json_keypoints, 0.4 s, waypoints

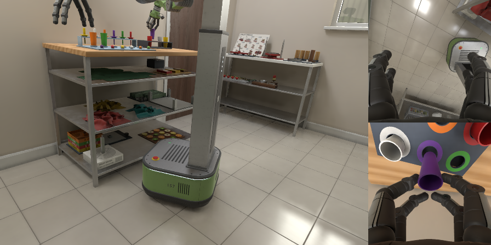R 544 -655 1013, 33 -8 -94, 24 97 0, 33, tips 18 -23 147, 18 26 147, -18 10 143, -18 -10 143. L 333 504 987, 0 0 -100, 0 -100 0, 126, tips 18 74 147, 18 -74 147, -18 -74 147, -18 74 147. Base. Camera -342 1299 962, 25 -91 -34, -95 -29 7
{"right": {"points": [504.6, -645.1, 1125.5, 538.1, -680.5, 1012.7, 550.8, -629.2, 1012.7], "thumb": [18.3, -22.8, 146.9], "index": [18.4, 26.1, 147.0], "middle": [-18.4, 9.7, 142.9], "ring": [-18.4, -10.0, 142.9]}, "left": {"points": [333.2, 503.5, 1107.3, 332.9, 430.5, 987.3, 332.9, 576.6, 987.3], "thumb": [18.4, 74.0, 146.6], "index": [18.4, -74.1, 146.5], "middle": [-18.4, -74.1, 146.5], "ring": [-18.4, 74.1, 146.5]}, "base": [0.0, 0.0, 0.000]}

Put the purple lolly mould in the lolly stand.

{"right": {"points": [504.8, -644.9, 1094.7, 540.1, -673.3, 981.9, 549.3, -636.0, 981.9], "thumb": [18.3, -12.0, 143.7], "index": [18.4, 10.1, 142.7], "middle": [-18.4, 9.6, 142.9], "ring": [-18.4, -9.6, 142.8]}, "left": {"points": [332.9, 503.7, 1107.2, 332.8, 430.5, 987.3, 332.8, 576.6, 987.2]}, "base": [-0.2, 0.0, 0.000]}
